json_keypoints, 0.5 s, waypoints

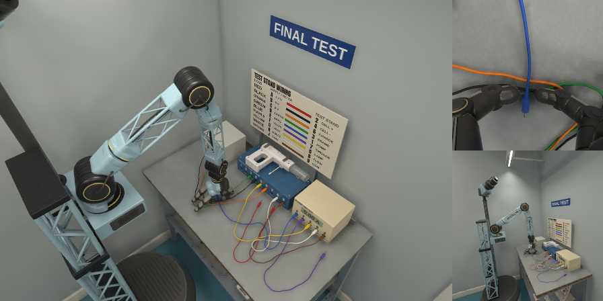R 541 -98 9, 0 3 -100, -92 40 1, 20, tips 0 -23 158, 30 125 157, 0 21 159, -30 125 157. Camera -34 -911 1326, 45 56 -69, 76 -65 -4
{"arm": {"points": [541.1, -101.8, 128.5, 559.8, -106.0, 8.4, 522.9, -89.8, 8.8], "thumb": [0.0, -23.1, 157.6], "index": [30.3, 124.8, 156.7], "middle": [0.0, 20.5, 159.2], "ring": [-30.3, 125.0, 156.5]}}

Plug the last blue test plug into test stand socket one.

{"arm": {"points": [541.0, -101.6, 128.0, 555.7, -104.1, 8.0, 527.3, -91.6, 8.2], "thumb": [0.0, -18.1, 157.6], "middle": [0.0, 16.5, 160.2]}}
